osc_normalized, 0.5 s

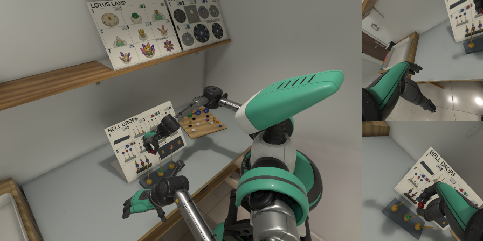R 542 -14 200, 1 0 -100, 94 -34 1, 13, tips 15 32 124, 24 58 125, 6 61 125, -10 43 56, -22 41 51. L 415 299 231, -1 1 -100, -100 0 1, 96, tips 15 12 123, 21 -106 124, 4 -106 125, -13 -107 122, -28 -104 102. Base. Camera 180 654 883, 26 -78 -56, -95 -31 0

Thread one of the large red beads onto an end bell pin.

[0.063, 0.229, -0.121, 0.001, 0.009, 0.161, 0.99, 0.000, 0.000, 0.000, 0.000, 0.000, 0.000, 0.000, 0.000, 0.000, 0.000, 0.000, 0.000, 0.000, 0.000, 0.000, 0.000, 0.000, 0.000, 0.000, 0.000, 0.000, -1.00, 0.000, 0.000, 0.000, 0.000, 0.000, 0.000, 0.000, 0.000, 0.000, 0.000, 0.000, 0.000, 0.000, 0.000, 0.000, 0.000, 0.000, 0.000]
